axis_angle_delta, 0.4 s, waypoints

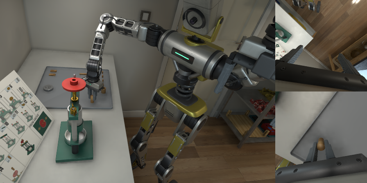R 332 -351 42, -1 0 -100, 35 -94 0, 21. L 415 342 535, 0 0 -100, 0 100 0, 110. Base. Camera 813 385 739, -62 -53 -57, -72 67 17

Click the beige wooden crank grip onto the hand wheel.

right position: 1.7 1.5 11.6; rotation: 0.02 -0.06 1.00 2.1; gripper: 0.0
left position: 0.0 0.0 0.0
base: 0.0 0.0 0.0
